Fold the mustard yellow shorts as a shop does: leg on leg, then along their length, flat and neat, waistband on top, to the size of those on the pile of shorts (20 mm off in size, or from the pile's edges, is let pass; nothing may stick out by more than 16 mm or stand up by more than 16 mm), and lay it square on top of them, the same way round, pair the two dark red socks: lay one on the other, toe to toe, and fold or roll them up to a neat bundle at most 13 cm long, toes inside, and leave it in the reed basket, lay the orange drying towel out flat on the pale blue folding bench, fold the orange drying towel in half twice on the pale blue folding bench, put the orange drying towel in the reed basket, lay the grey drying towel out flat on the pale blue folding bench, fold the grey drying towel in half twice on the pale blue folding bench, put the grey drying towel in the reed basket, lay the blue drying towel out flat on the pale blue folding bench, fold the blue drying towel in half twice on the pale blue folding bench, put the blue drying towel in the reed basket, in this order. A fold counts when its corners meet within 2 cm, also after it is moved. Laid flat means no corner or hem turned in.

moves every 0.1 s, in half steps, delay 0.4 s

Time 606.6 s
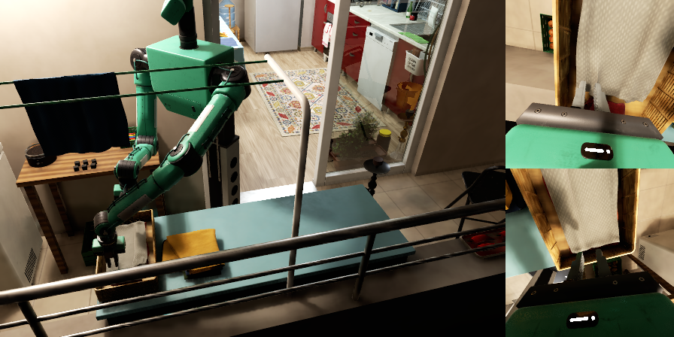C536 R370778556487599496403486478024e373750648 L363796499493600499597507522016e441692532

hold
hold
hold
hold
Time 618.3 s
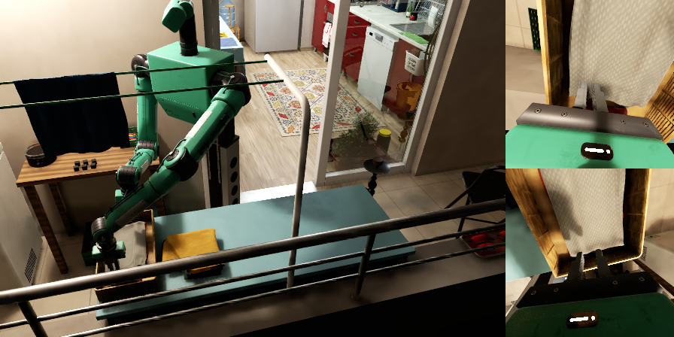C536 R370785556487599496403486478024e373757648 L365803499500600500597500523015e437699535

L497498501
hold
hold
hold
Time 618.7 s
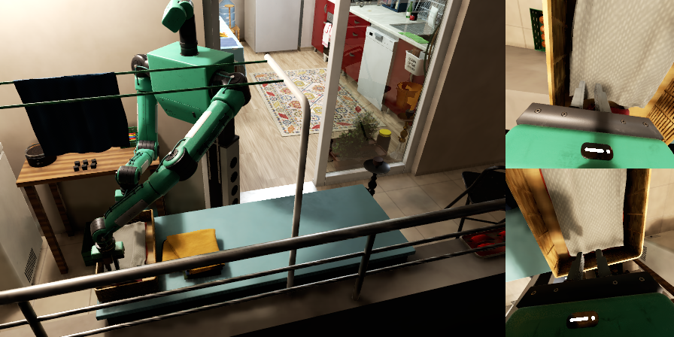C536 R370785556487599496403486478024e373757648 L364802499500600500597500523021e436700536

L501498503
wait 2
L501498503500500496500
L501498503501500492497
L498498504502500490500
L500498504502500490497
L500498504
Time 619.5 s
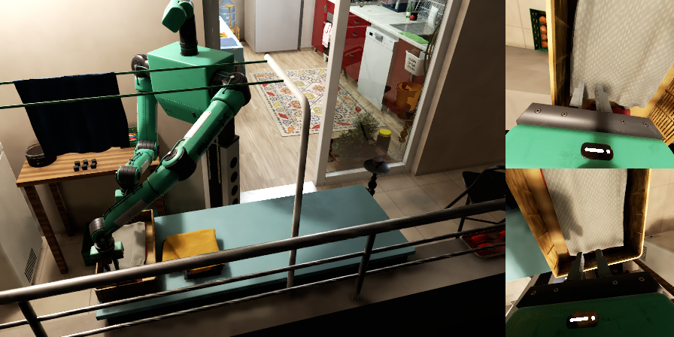C536 R370785556487599496403486478024e373757648 L363802499500600500597500523021e435700536

L501498503499500497496
L501500503
L501498503
hold
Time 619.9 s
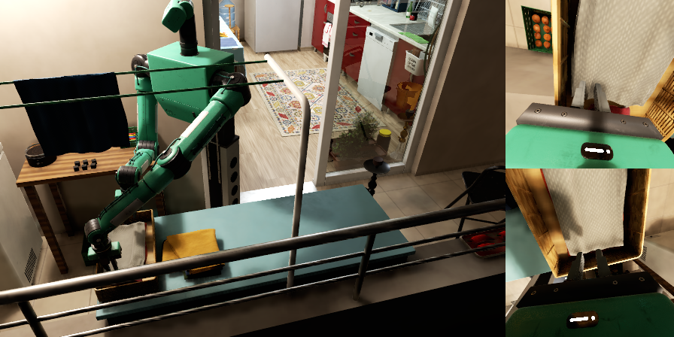C536 R370785556487599496403486478024e373757648 L363802498507600502597493523017e428703543

hold
L503498503
hold
hold
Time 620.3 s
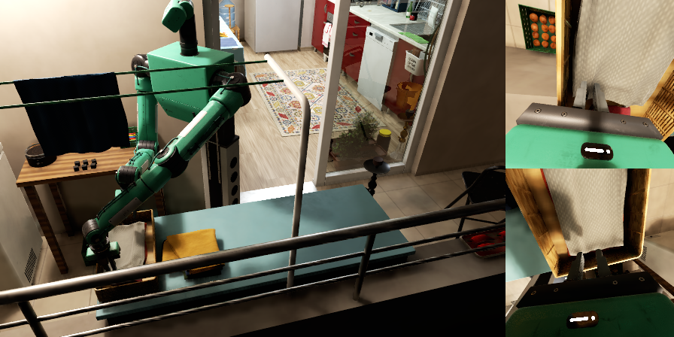C536 R370785556487599496403486478024e373757648 L362802498508600502597492523013e425704546

hold
hold
hold
hold
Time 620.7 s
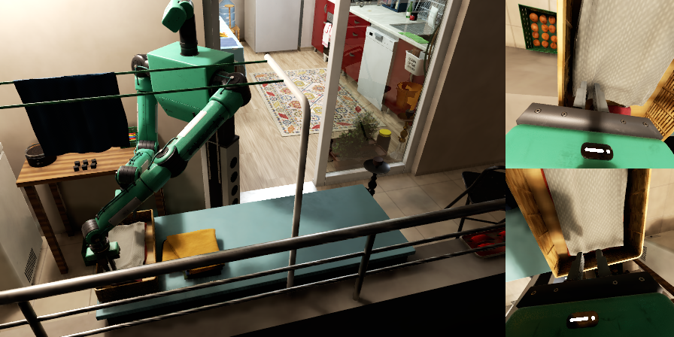C536 R370785556487599496403486478024e373757648 L362803498508600502597492523013e424704546

hold
L503498503498502505500
L503498503497502512500
L505500502499500513500
L505498504499500513503
L503498503498500510500
L501498503498500505506
L497498501499500502500
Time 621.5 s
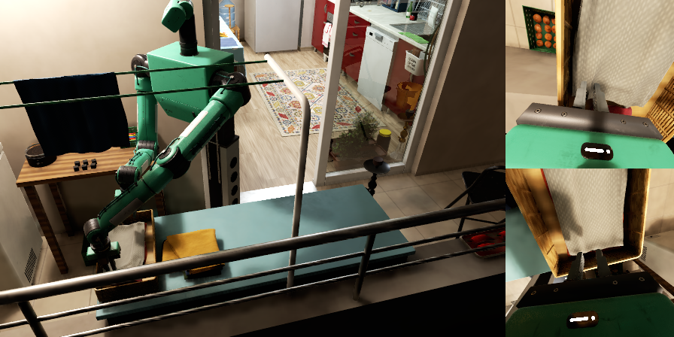C536 R369785556487599496403486478024e373757648 L362803498504600500597496522013e429702541

L497498501500500500503
L497498503
L497500501500500500504
hold
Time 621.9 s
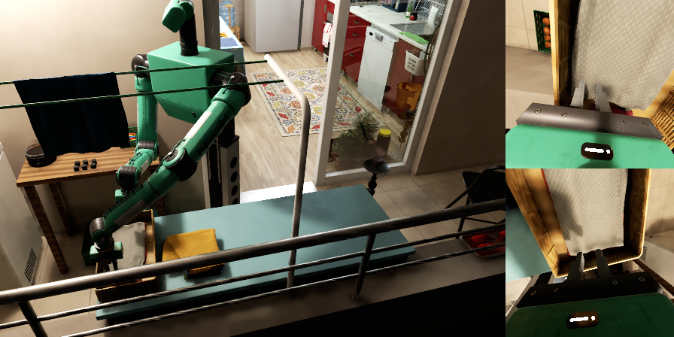C536 R370785556487599496403486478024e373757648 L362803498497600499598503522019e435700536

L498498504
hold
hold
hold
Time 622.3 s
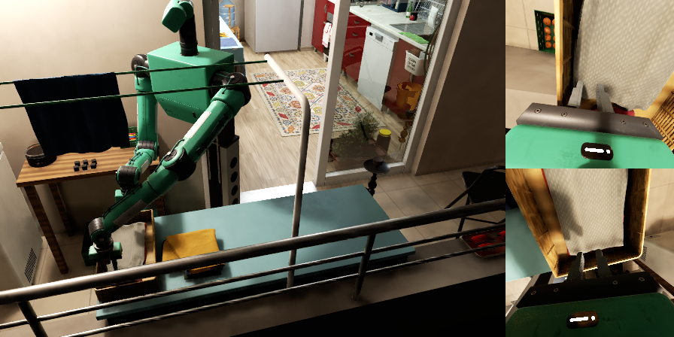C536 R370785556487599496403486478024e373757648 L361803498497600499598503522025e434701537

L501494503499500502500
L501488503498498504500
L502480501498498504500
L502476501500500504500
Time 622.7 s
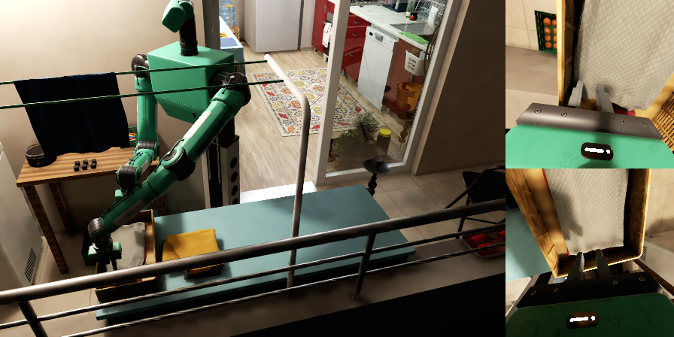C536 R370785556487599496403486478024e373757648 L361803498497600499598503522026e433701538

L505474502499500506500
L508476506498500505500e521476478
L513478506498500504500
L515480506500500504500
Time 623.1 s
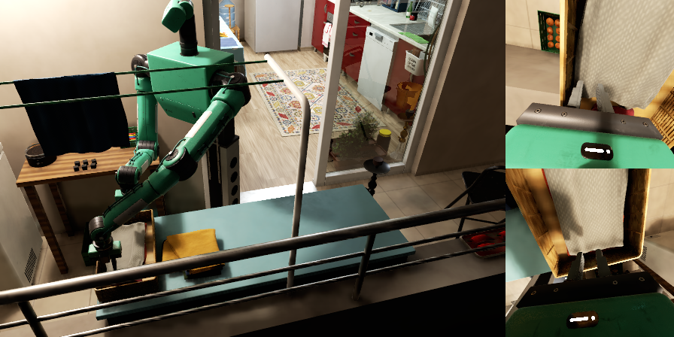C536 R370785556487599496403486478024e373757648 L361799498495600499597505523026e437698534

L514482508
L513480506499500502500
L510484507499500502500
L508490506
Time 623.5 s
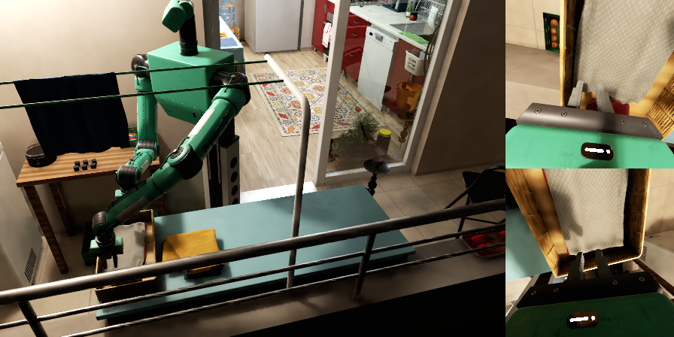C536 R370785556487599496403486478024e373757648 L363796499492600498597509523026e441694530

hold
hold
hold
hold
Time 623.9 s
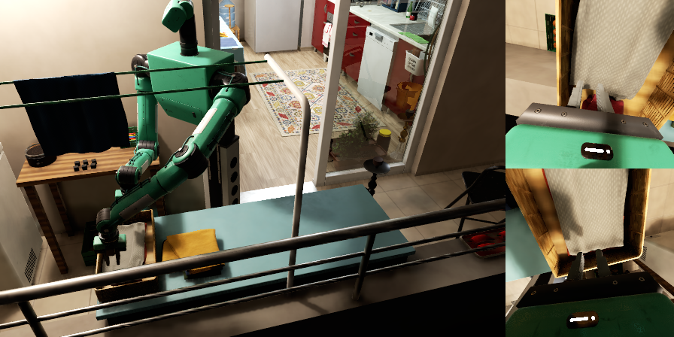C536 R370785556487599496403486478024e373757648 L365792500490599498597511523026e447690526

hold
L499500502501500498500
L497506501501500494497
L494510499501500492500
L492512499502500490500
L496516498502500486500
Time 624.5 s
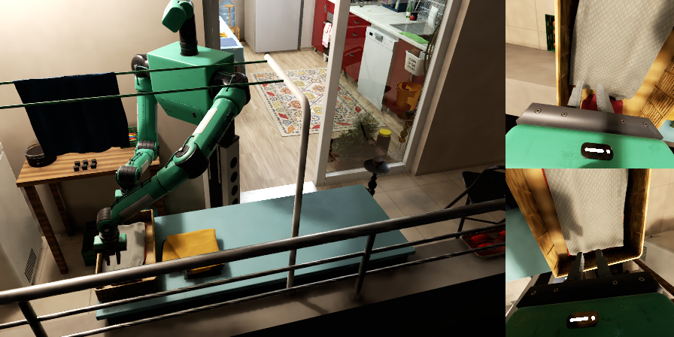C536 R370785556487599496403486478024e373757648 L365792500490599498597510523026e447690526

L496516500502500486497
L497514501502500490500
L499516502501500494500
L502516501
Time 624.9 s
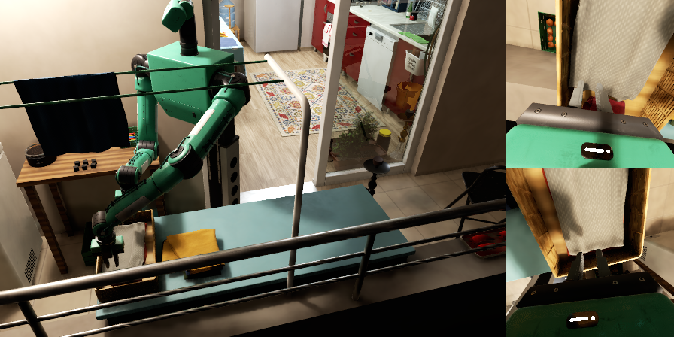C536 R370785556487599496403486478024e373757648 L364795499497600500597503523023e442693529

L503516503
L502510501
L501506503
L501502503
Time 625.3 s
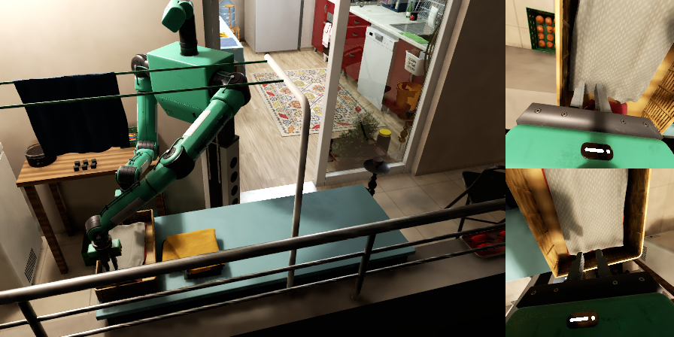C536 R370785556487599496403486478024e373757648 L363799498504600501597496523020e433698536

hold
hold
hold
hold
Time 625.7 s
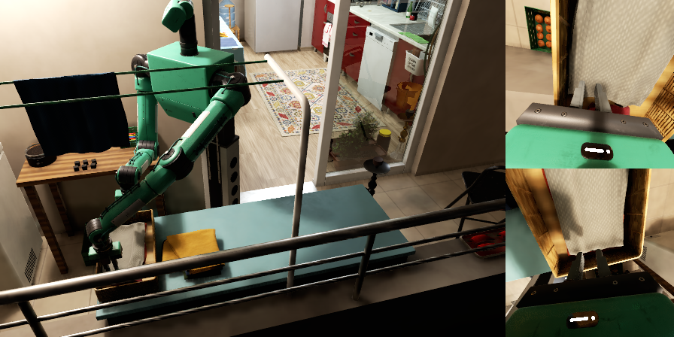C536 R370785556487599496403486478024e373757648 L363802498504600501597496523020e432701539

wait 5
L501498503500500500496
L499498502500500500490
L498498504500500500496
L498496504500500500497
L499496502
L499496502500500500506
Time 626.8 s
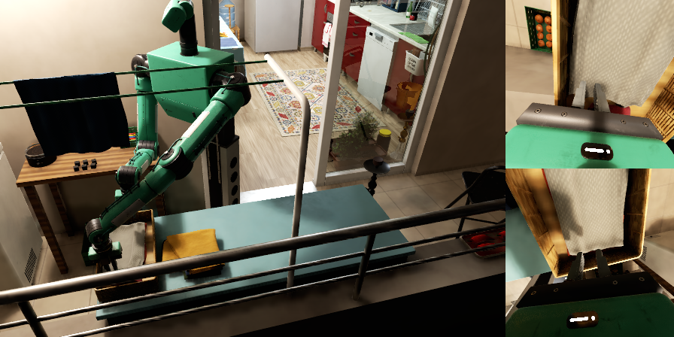C536 R370785556487599496403486478024e373757648 L363802498504600501597496523010e431702540

hold
hold
L503498503500500500497
hold
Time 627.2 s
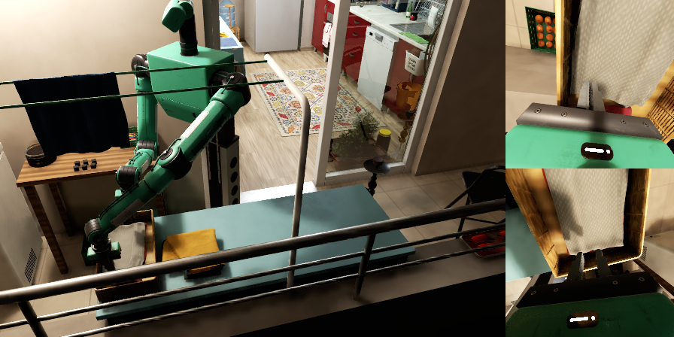C536 R370785556487599496403486478024e373757648 L362802498504600501597496523005e430702541

L502496505500500500505
hold
hold
hold
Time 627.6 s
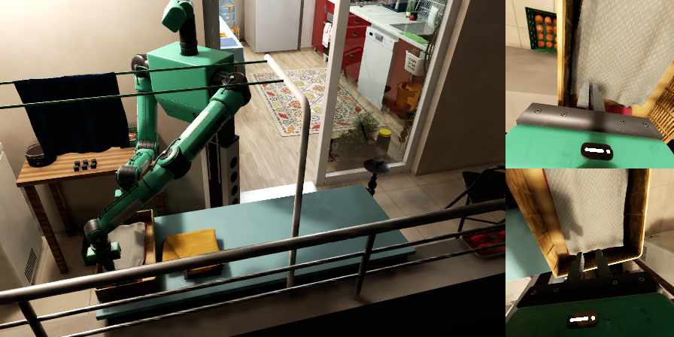C536 R370785556487599496403486478024e373757648 L362802498504600501597496523004e429703542

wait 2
L501498503
L501500503
hold
L505498504498500499497
L503498503
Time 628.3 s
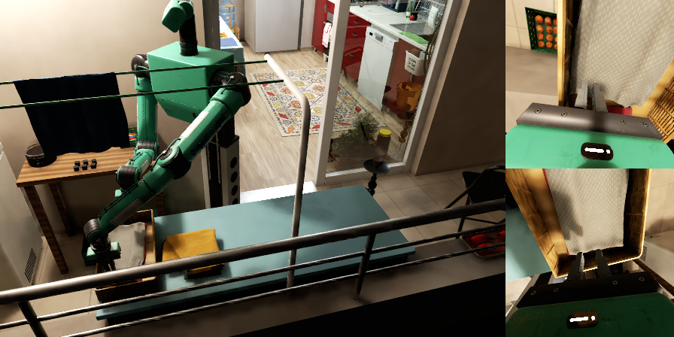C536 R370785556487599496403486478024e373757648 L362802498504600502597496523009e429703542

L501498503500500500495
L498498504
L498498504
hold
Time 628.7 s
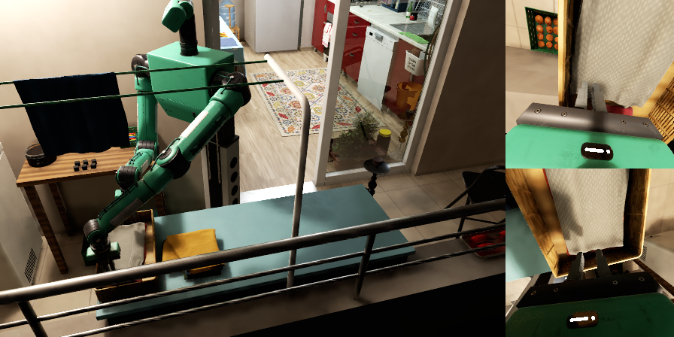C536 R370785556487599496403486478024e373757648 L361803498504600501597496523003e428703543

hold
hold
hold
hold
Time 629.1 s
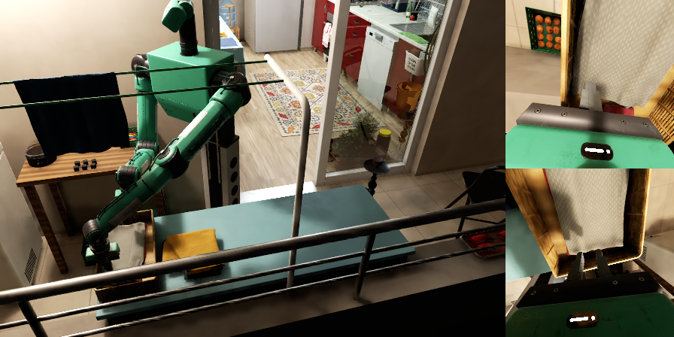C536 R370785556487599496403486478024e373757648 L361803498504600501597496523000e426704545

L501496503498500504500
L500496504498500505500
L501496503498500505500
L498496504498500505500
L497496503498500505500
